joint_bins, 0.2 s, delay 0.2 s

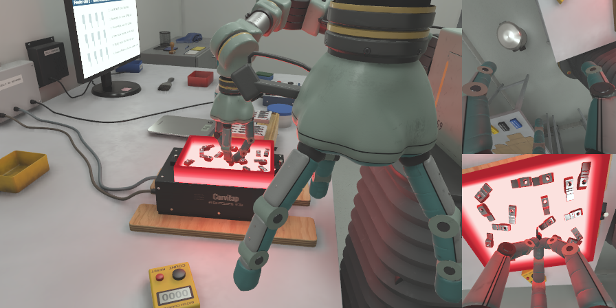R joints 108 24 -110 97 -102 91 85, 504 -95 152, 0 0 -100, -73 69 0, 0, tips 0 -8 146, 7 6 146, -6 3 146. L joints 136 65 -110 105 -117 135 -101, 399 390 326, 0 0 -100, 0 -100 0, 142, tips 0 82 147, 71 -41 147, -71 -41 147. Torso joints 310. Base. Camera 477 626 517, 4 -89 -45, -100 -5 2

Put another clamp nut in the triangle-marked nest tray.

129 128 128 128 129 129 127 0 128 128 128 128 128 128 128 128 128 128 128 128 128 128 128 128 255 128 128 128 128 128 128 128 128 128 128 128 128 128
